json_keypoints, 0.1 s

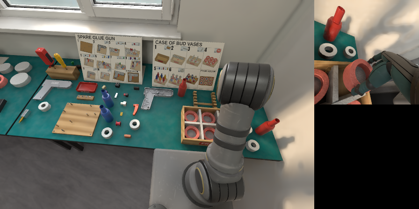R 304 -200 127, 0 0 -100, -72 -70 0, 51, tips 12 -4 105, 13 82 105, 5 37 55. Base. Head 4 57. Camera 9 164 770, 54 4 -84, 7 -100 0
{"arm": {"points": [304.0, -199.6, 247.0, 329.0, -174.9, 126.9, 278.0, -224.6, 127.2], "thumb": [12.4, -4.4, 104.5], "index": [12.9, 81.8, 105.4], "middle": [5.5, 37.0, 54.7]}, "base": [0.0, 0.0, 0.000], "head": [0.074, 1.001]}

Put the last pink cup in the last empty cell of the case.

{"arm": {"points": [302.9, -200.2, 237.9, 323.2, -180.3, 118.0, 282.7, -219.4, 117.9], "thumb": [12.7, 4.1, 105.9], "index": [13.1, 74.2, 106.7]}, "base": [0.0, -0.1, 0.000]}
